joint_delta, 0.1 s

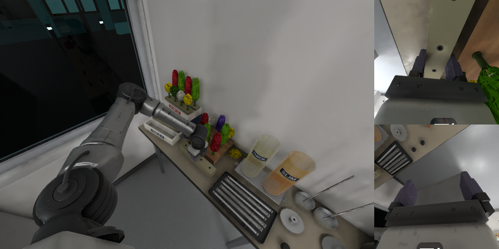R joints 114 38 -98 90 -71 97 -128, 550 -204 401, 0 0 -100, 0 -100 0, 94. L joints 88 73 -118 112 77 -63 148, 408 417 55, 0 0 -100, 96 29 0, 43. Torso joints 325. Base. Head 66 45. Camera 194 74 697, 29 64 -71, 91 -41 0

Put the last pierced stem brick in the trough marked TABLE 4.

R500499500499500500500500 L519515515517512470496490 B500500500
